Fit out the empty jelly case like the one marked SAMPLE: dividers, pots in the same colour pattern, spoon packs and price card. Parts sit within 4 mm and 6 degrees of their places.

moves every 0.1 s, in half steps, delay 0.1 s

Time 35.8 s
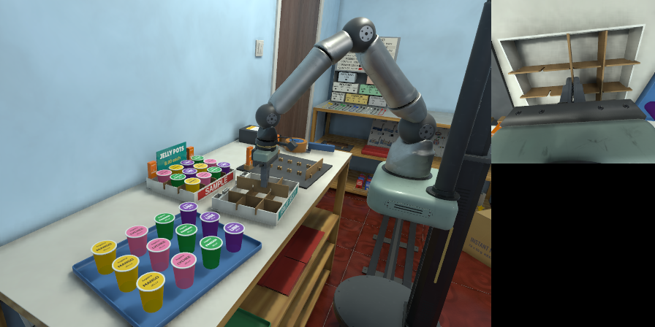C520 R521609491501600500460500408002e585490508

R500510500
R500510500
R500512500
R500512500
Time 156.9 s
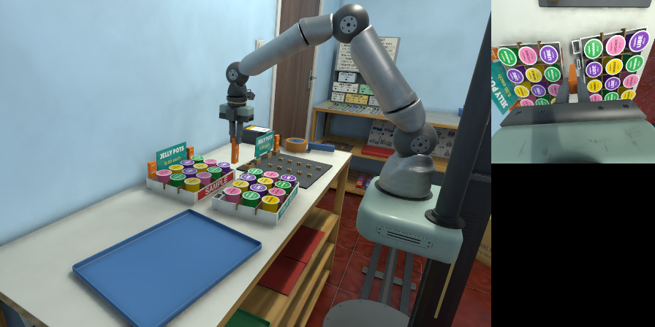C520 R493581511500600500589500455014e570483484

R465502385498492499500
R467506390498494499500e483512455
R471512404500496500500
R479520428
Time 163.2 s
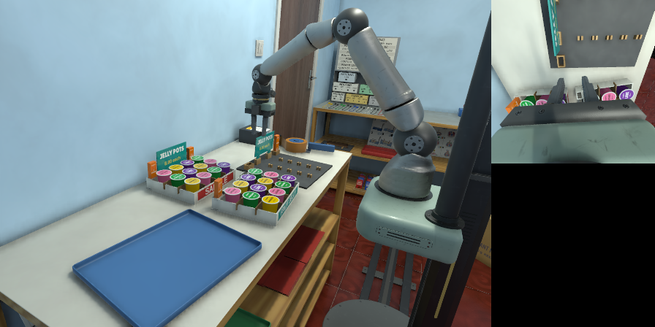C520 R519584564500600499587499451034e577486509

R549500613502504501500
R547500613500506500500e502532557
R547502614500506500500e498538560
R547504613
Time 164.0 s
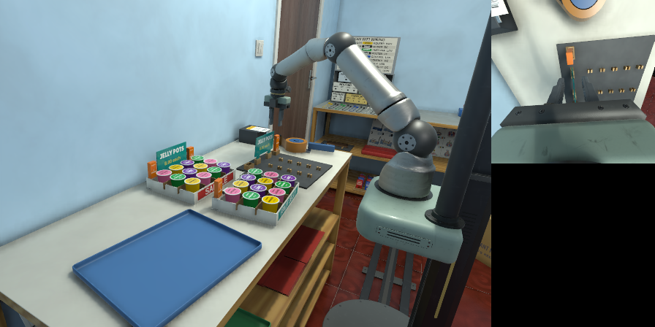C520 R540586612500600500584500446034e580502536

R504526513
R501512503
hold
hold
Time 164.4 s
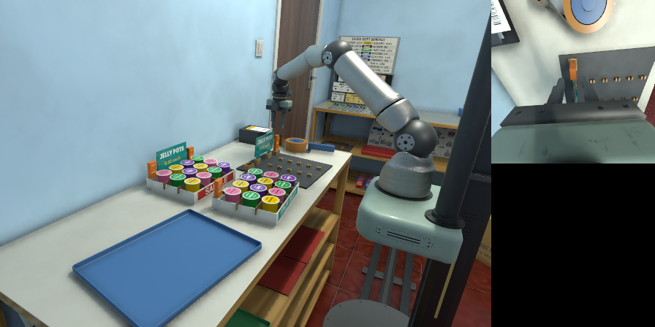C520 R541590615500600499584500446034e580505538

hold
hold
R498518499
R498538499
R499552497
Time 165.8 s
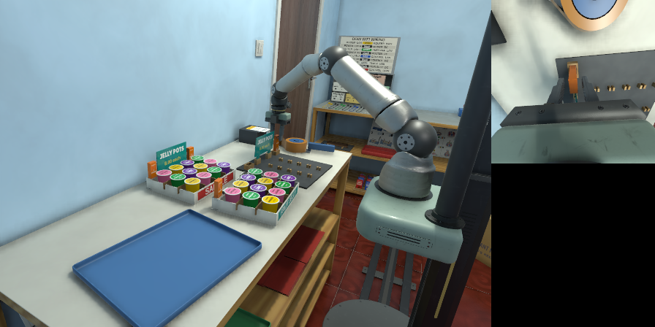C520 R541604615500600500584500446034e578510541

hold
hold
R500492500
R500476500
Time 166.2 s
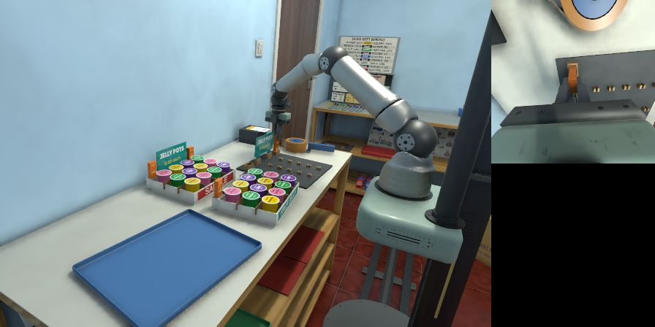C520 R541604615500600499584500446014e578509540

R500454500
R500434500e505476482
R499414497e507470479
R497394494e512466477
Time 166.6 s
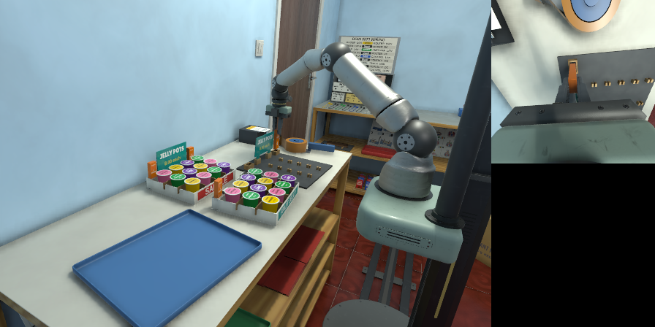C520 R541592615500600500584500446014e579504537

R495384484e514464473
R490382472e512462468
R478402450500498500500
R465438421500496500500
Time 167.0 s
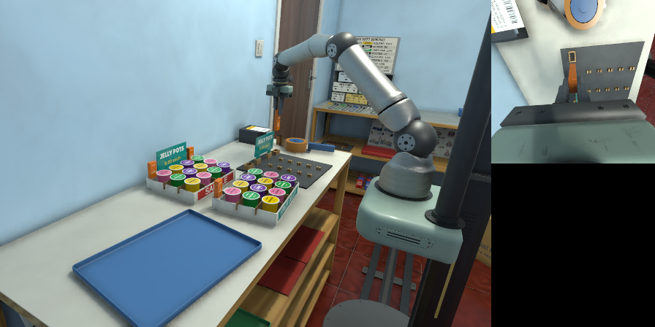C520 R539567610500600500584500446014e582495529

R456470398498496499500
R452488389498494499500
R453498387500494500500
R453500387500494500500
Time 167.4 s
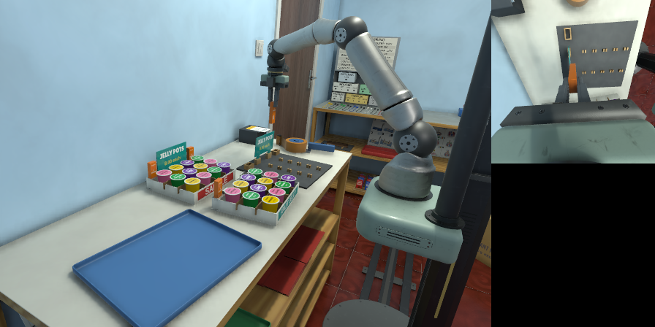C520 R529561587500600500586500450014e583485514

R453500387500494500500
R451500387498494499500
R453498387498494499500e497480444
R453500387500494500500
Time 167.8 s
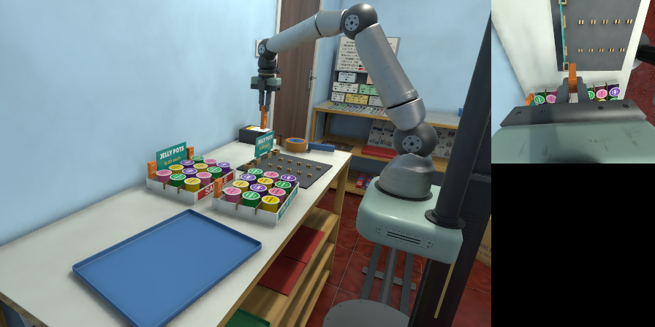C520 R519561562500600500589500454014e583479502

R451502387500494500500
R453504387500494500500
R458524399500494500500
R465562419500496500500
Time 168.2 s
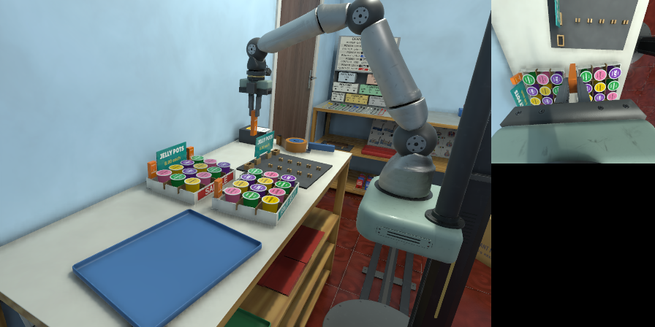C520 R508562537500600500591500458014e583477493

R476590447498496499500
R488596471497496501500
R497582489499498502500
R499560497
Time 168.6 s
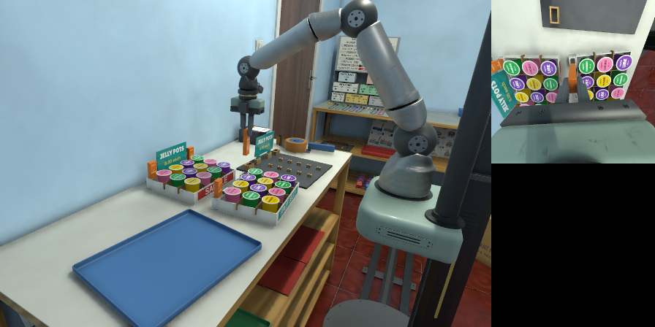C520 R504581527500600499592499460014e576481493

R498534499
R500512500
hold
hold
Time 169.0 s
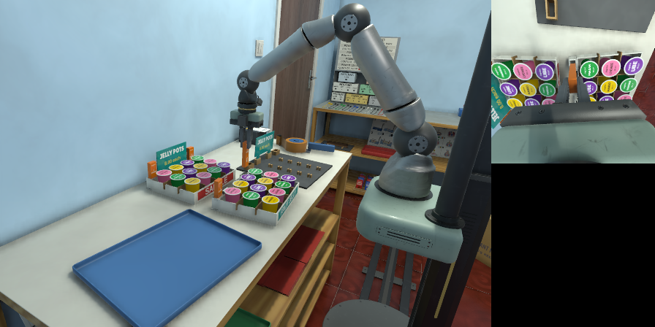C520 R504587527500600500592500460014e574482493

R500500500
R500508500
R498522499
R498530499
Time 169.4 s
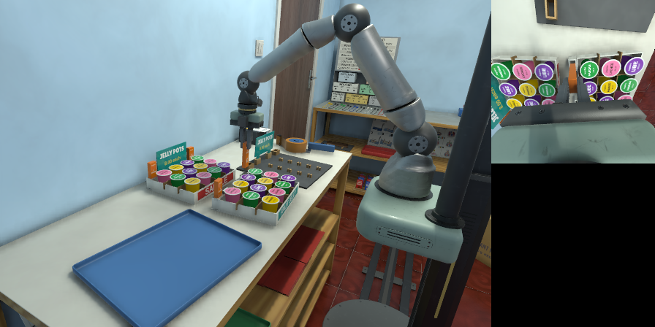C520 R504589527500600500592500460014e573483494

R498528499
R500520500
R500510500
hold
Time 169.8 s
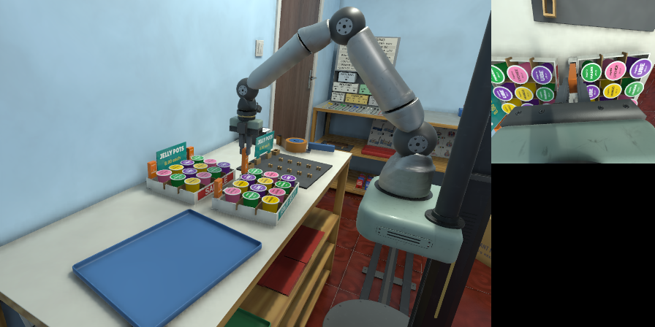C520 R504594527500600500592500460014e571484494

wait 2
R500500500
R500504500
R500506500
R500510500
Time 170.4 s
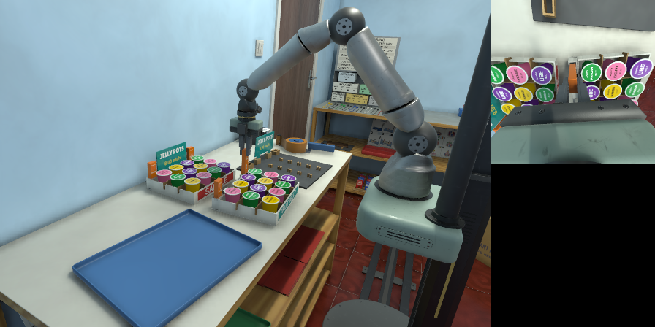C520 R504595527500600500592500460014e571485494

R500510500
R500512500
R500512500e494506495
R500512500
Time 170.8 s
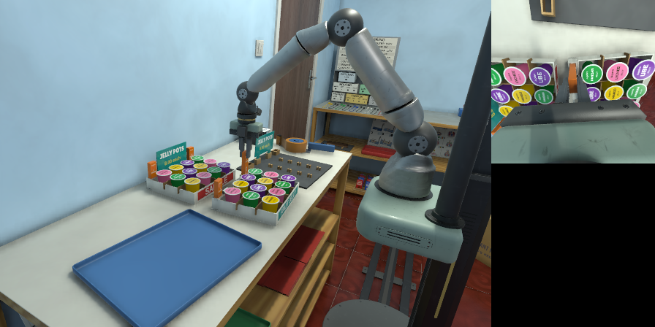C520 R504597527500600500592500460014e570486494

R500510500
R500510500
R500512500
R500512500
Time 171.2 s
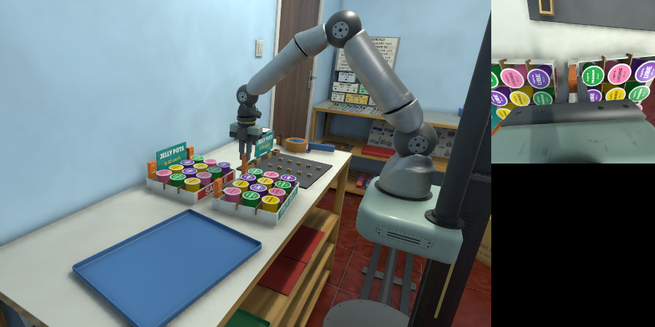C520 R504600527500600500592500460014e569487495

R500510500
R501510498
R501512498
R500512500
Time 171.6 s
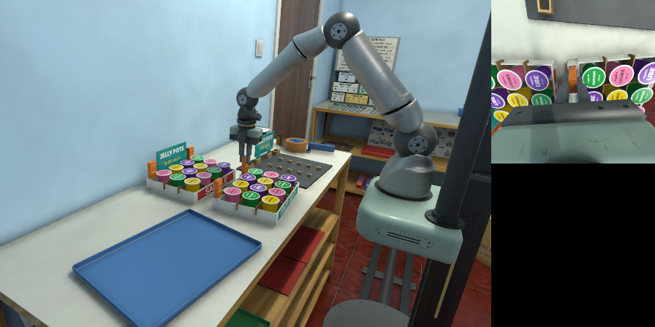C520 R504602527500600500592500460014e568488495

R500512500
R500510500
R500510500
hold
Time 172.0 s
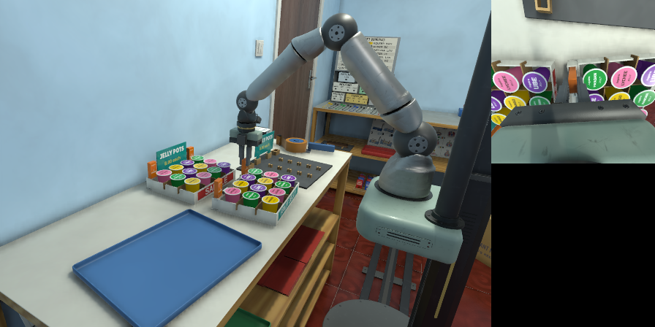C520 R504605527500600500592500460014e567489495

hold
R500502500
hold
R500502500500500500520
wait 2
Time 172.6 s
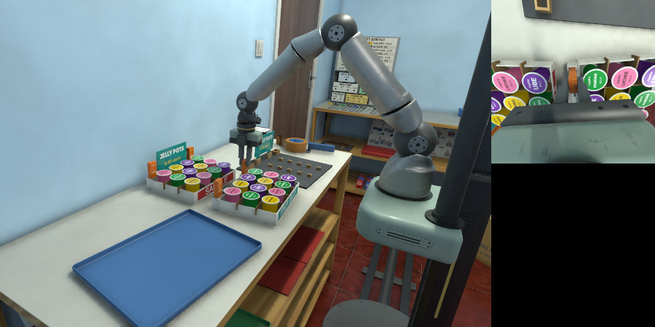C520 R504605527500600500592500460034e566489495

hold
R500490500
R500472500
R501450503
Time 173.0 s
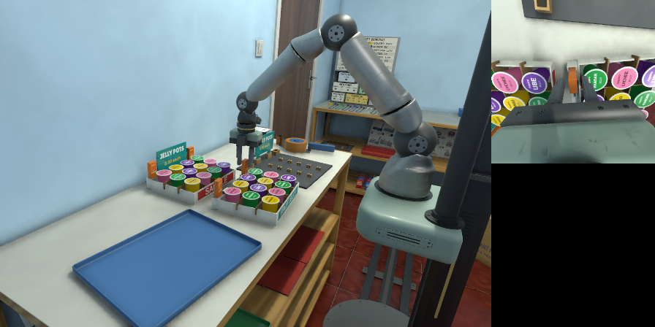C520 R504603527500600500592500460034e568488495

R501430507
R508414524500502500500
R518406552500506500500
R529420583500508500500
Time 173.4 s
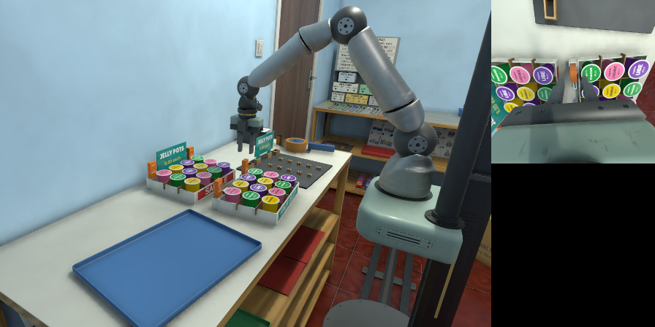C520 R505587531500600500591500459034e576482495

R533446605500508500500
R538470617500508500500e504508540
R542488623500510500500
R542498623501510498500
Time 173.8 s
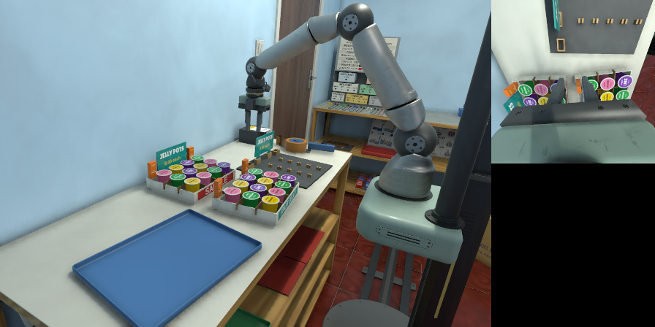C520 R513576554499600500589500453034e578483504

R541504625501508498500
R538508617500508500500
R539512608500508500500
R529520583
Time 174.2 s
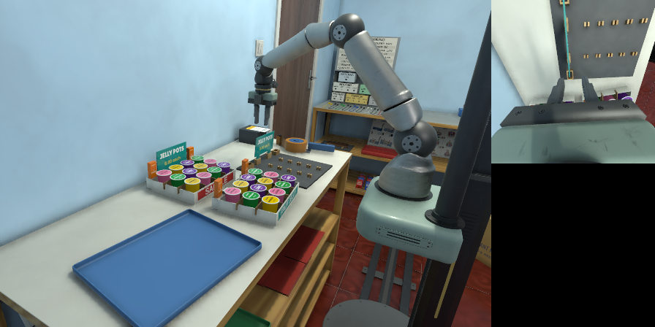C520 R522577580500600499585499448034e577490517

R515530546
R505528516
R501514503
hold
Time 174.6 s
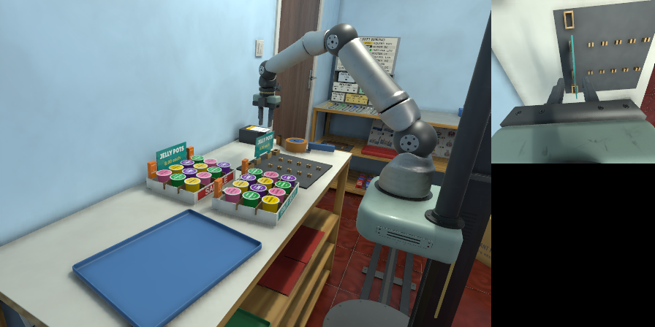C520 R525582590500600500585499447034e576493522

hold
hold
R500520500
R500542500
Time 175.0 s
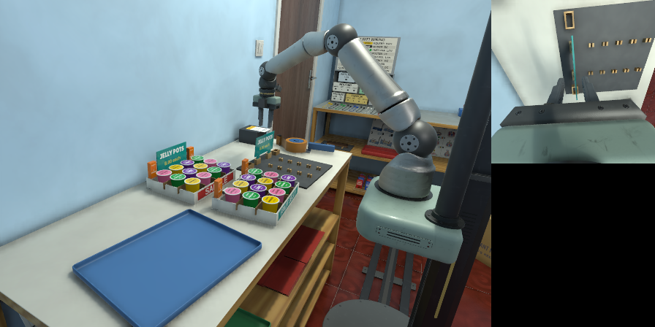C520 R525584589500600500585500447034e576494522

R500558500500502500500e483518507
R500562500e483520507
R500552500e486518509
R500534500
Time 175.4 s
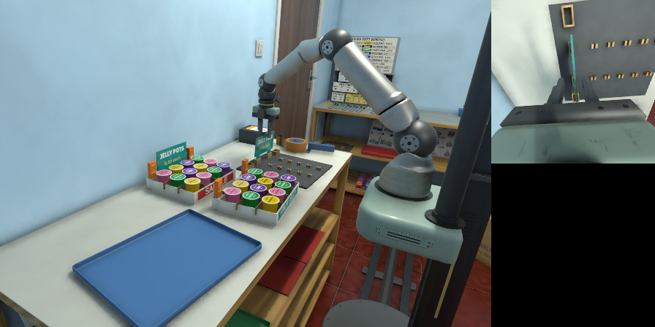C520 R525596590501600500584499446034e573498524

R500516500
R498506499
hold
hold
hold
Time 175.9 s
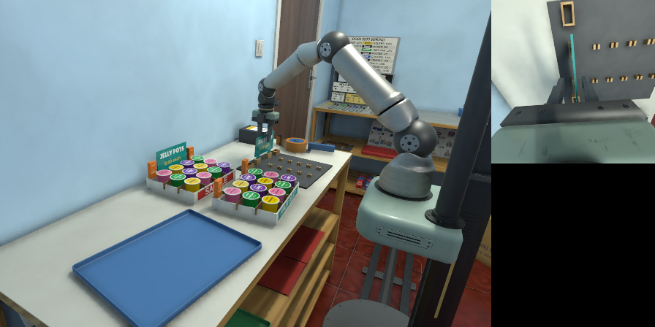C520 R525599589500600500584500446034e572499524

R502500501500500500466
hold
R500500500
hold
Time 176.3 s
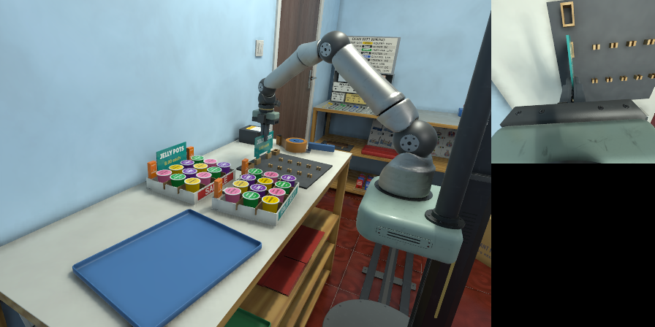C520 R525599589500600500584500446002e572499525

R500496500
R500482500
R500464500
R501442498
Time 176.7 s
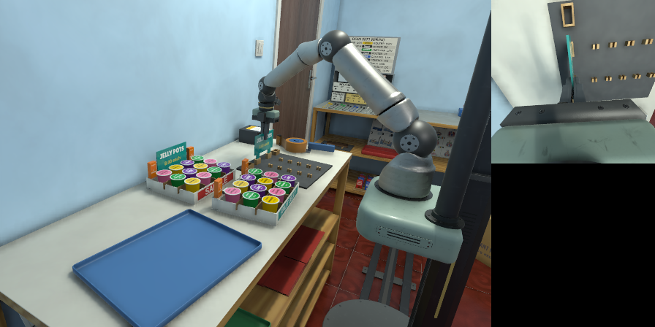C520 R525595589500600500584500446002e573497524

R499424497
R494404486
R487396468
R477416436500498500500
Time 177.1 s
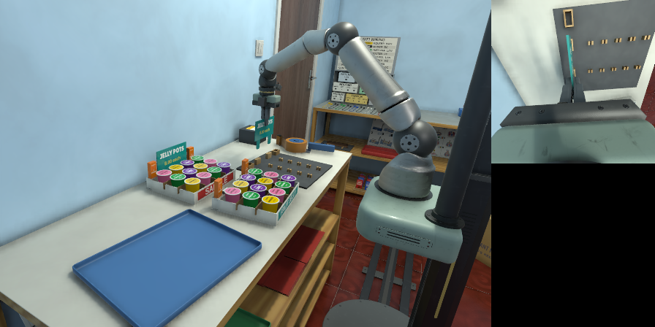C520 R523575586500600500584500446002e578490518

R467450408500496500500
R461478389498494499500
R457492383498492499500e500474439
R457500383500492500500
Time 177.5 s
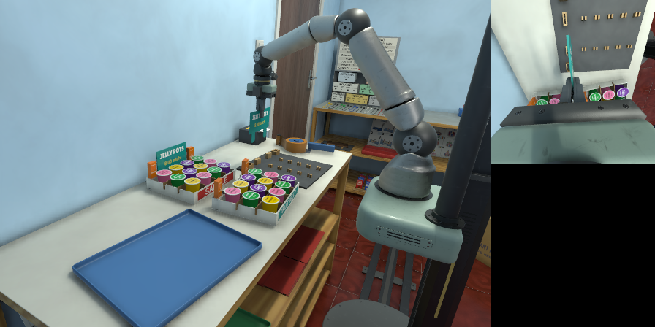C520 R515568563500600500586500450002e579482505

R457500383500494500500
R457500383500494500500
R455500382500492500500
R457500383498494499500
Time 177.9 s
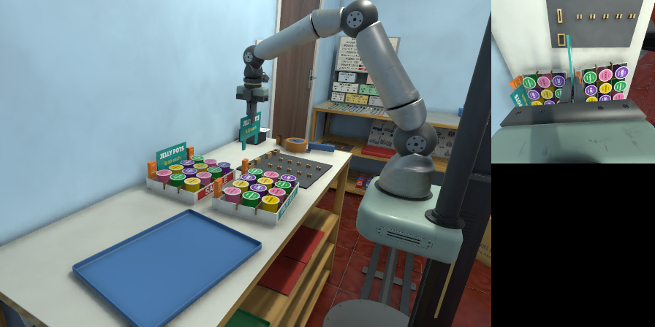C520 R506568537500600501589500454002e580479494

R457500383497494501500
R457504383500492500500
R460512387500492500500
R467536411e476510467
